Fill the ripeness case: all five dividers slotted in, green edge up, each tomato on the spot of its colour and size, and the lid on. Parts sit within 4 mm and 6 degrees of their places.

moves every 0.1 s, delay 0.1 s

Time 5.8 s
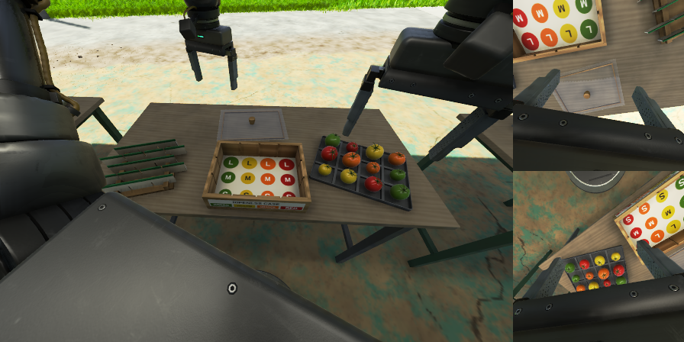C553 R550547296500600500411500545110e579464233 L471560375500600500411500545110e426487331 E526552

hold
R505500499500503500500
R512500497500509500500e514504501
R520500496500514500500e521505499
R525500495500518500500e523506498
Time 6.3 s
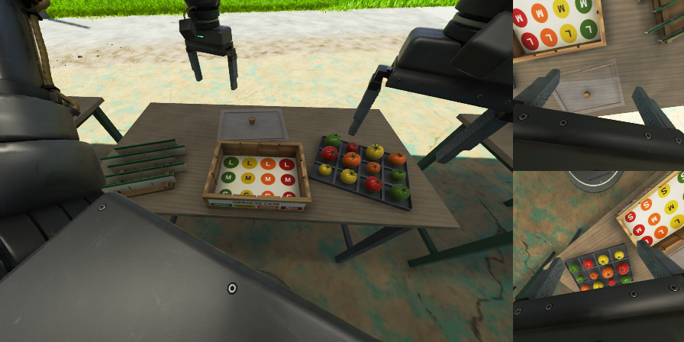C553 R553547296500600500415500552110e581464233 L471560375500600500411500545110e426487331 E526552

R527500494500519500500e524506497
R526500494500520500500e526508497
R526500494500520500500e525509498
R527500494500520500500e522508496
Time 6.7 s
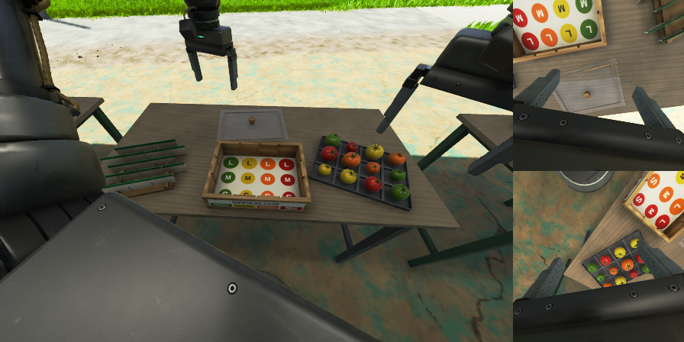C553 R563547293500600500432499573110e591467232 L471560375500600500411500545110e426487331 E526552

R527500494500519500500e521508496
R527500494500519499500e521509497
R527500494500520499500e519509496
R527500494500520500500
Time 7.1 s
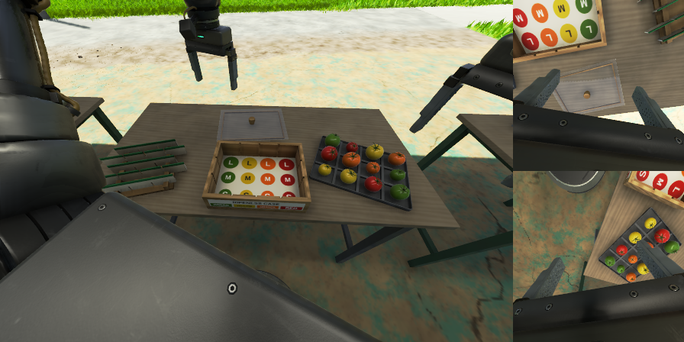C553 R574547291500600500454500589110e600471230 L471560375500600500411500545110e426487331 E526552

R527499494500520500500
R527499494500519500500
R526500494500520499500
R526500494500520499500
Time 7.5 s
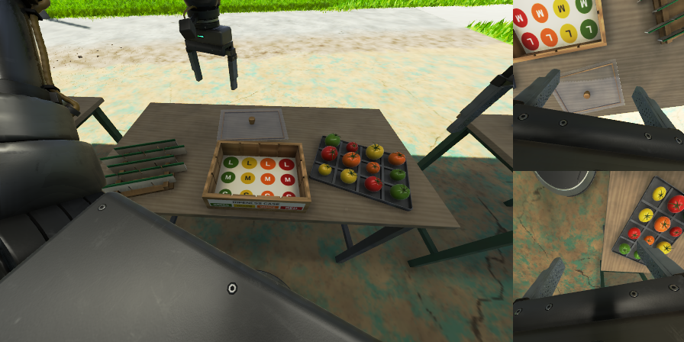C553 R585546288499600500481499598110e607473227 L471560375500600500411500545110e426487331 E526552

R527500495500520500500
R527500495500519500500
R527500494499519500500e505501491
R526500494499519500500e503499491
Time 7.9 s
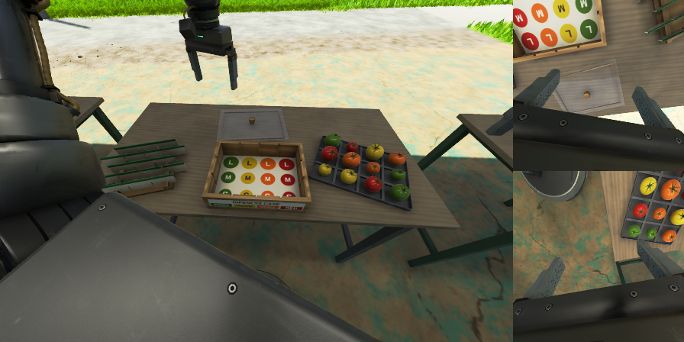C553 R597547286500600500512500599110e612475222 L471560375500600500411500545110e426487331 E526552

R526500494500520499500e505501491
R527500494500520499500e507503492
R527500494500519500500
R527500495500519500500
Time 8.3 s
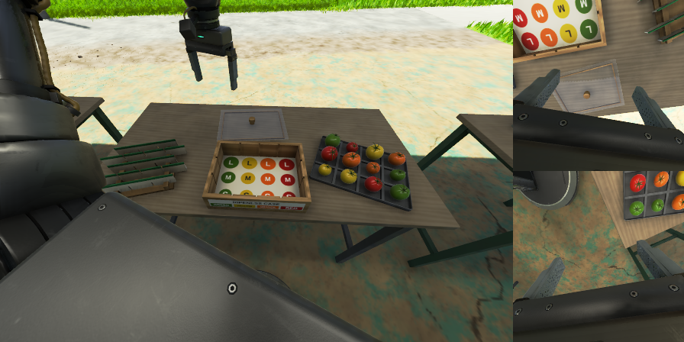C553 R606547283500600500535500593110e613476220 L471560375500600500411500545110e426488331 E526552

R527500495500520499500
R526500494500520499500
R526500494500520500500
R527500494500520500500
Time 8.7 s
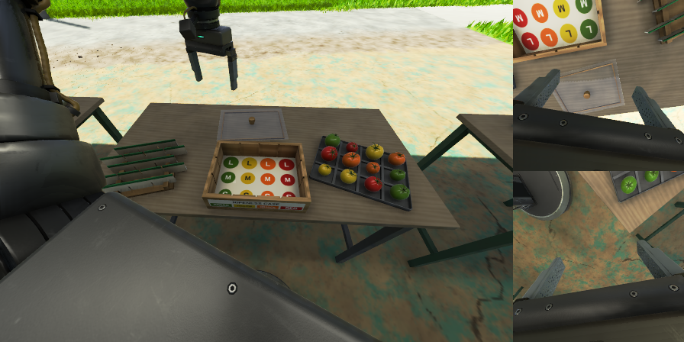C553 R617547281500600500560500580110e617478218 L471560375500600500411500545110e426487331 E526552

R525500495500518500500
R521500496500515499500e500500498
R514499497500510499500e497498498
R506499498e497498499
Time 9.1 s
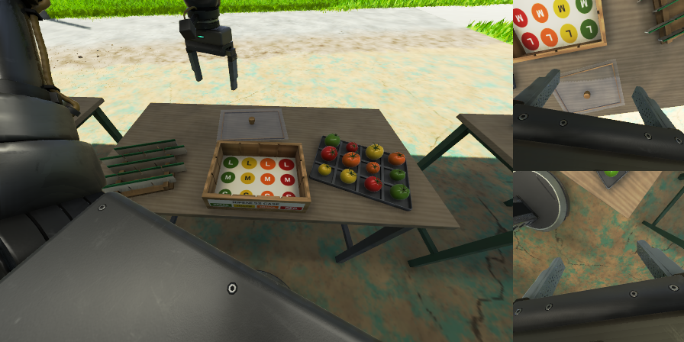C553 R627547279500600500578500563110e618479216 L471560375500600500411500545110e426487331 E526552

R501499500500501500500e499499500
hold
R500500500
hold
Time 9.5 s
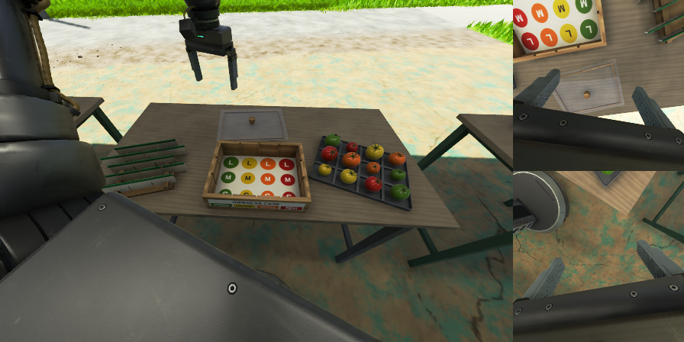C553 R627547279500600500578500562110e618479216 L471560375500600500411500545110e426487331 E526552

R500497500e500497500 L500497500e500497500
R499491500e500492500 L500491500e500491500
R499485500e500485500 L500485500e500485500
R500481499e500480500 L500480499e500480500
